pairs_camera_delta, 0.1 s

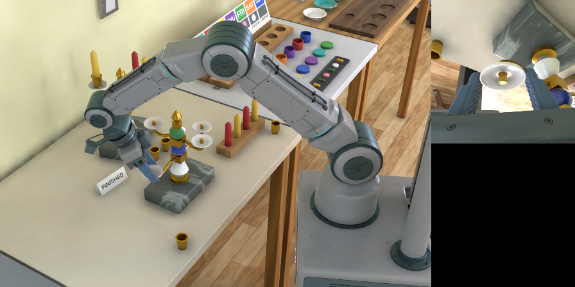R -159 67 1587, 45 65 62, -19 -61 77, 53. Base. Camera 1153, -1 -80 -60

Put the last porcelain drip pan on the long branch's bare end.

position x=+0 y=+1 z=+1 rotation rx=+0.5 ry=+0.4 rz=+0.3 grip=+15
